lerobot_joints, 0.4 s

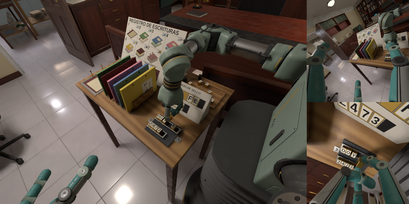R joints 91 13 -81 109 -127 114 67, 417 32 928, 4 9 -100, -99 16 -3, 27, tips 0 29 102, 17 9 149, -15 9 148. L joints 28 58 30 102 -89 98 -151, 434 390 1175, 54 -84 -7, -84 -54 -3, 142, tips 0 82 147, 71 -41 147, -71 -41 147. Torso joints 289. Camera 211 345 1411, 46 -51 -73, -80 -60 -8
{"right_j1.pos": 90.7, "right_j2.pos": 12.8, "right_j3.pos": -81.2, "right_j4.pos": 108.8, "right_j5.pos": -127.3, "right_j6.pos": 114.2, "right_j7.pos": 67.4, "right_grip.pos": 19, "right_thumb_x.pos": 0.0, "right_thumb_y.pos": 28.8, "right_thumb_z.pos": 102.4, "right_index_x.pos": 16.6, "right_index_y.pos": 8.7, "right_index_z.pos": 148.5, "right_middle_x.pos": -15.0, "right_middle_y.pos": 9.3, "right_middle_z.pos": 148.0, "left_j1.pos": 28.2, "left_j2.pos": 57.7, "left_j3.pos": 29.7, "left_j4.pos": 101.7, "left_j5.pos": -88.6, "left_j6.pos": 98.4, "left_j7.pos": -150.6, "left_grip.pos": 100, "left_thumb_x.pos": 0.0, "left_thumb_y.pos": 82.0, "left_thumb_z.pos": 146.6, "left_index_x.pos": 71.1, "left_index_y.pos": -41.0, "left_index_z.pos": 146.5, "left_middle_x.pos": -71.1, "left_middle_y.pos": -41.0, "left_middle_z.pos": 146.5, "t1.pos": 289.2}

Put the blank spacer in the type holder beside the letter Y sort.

{"right_j1.pos": 88.9, "right_j2.pos": 12.4, "right_j3.pos": -82.2, "right_j4.pos": 108.0, "right_j5.pos": -128.0, "right_j6.pos": 111.9, "right_j7.pos": 65.3, "right_grip.pos": 9, "right_thumb_x.pos": 0.0, "right_thumb_y.pos": 28.8, "right_thumb_z.pos": 102.3, "right_index_x.pos": 8.8, "right_index_y.pos": 7.2, "right_index_z.pos": 145.4, "right_middle_x.pos": -6.7, "right_middle_y.pos": 7.9, "right_middle_z.pos": 144.9, "left_j1.pos": 28.2, "left_j2.pos": 57.7, "left_j3.pos": 29.7, "left_j4.pos": 101.7, "left_j5.pos": -88.5, "left_j6.pos": 98.5, "left_j7.pos": -150.7, "left_grip.pos": 100, "left_thumb_x.pos": 0.0, "left_thumb_y.pos": 82.0, "left_thumb_z.pos": 146.6, "left_index_x.pos": 71.1, "left_index_y.pos": -41.0, "left_index_z.pos": 146.5, "left_middle_x.pos": -71.1, "left_middle_y.pos": -41.0, "left_middle_z.pos": 146.5, "t1.pos": 289.3}
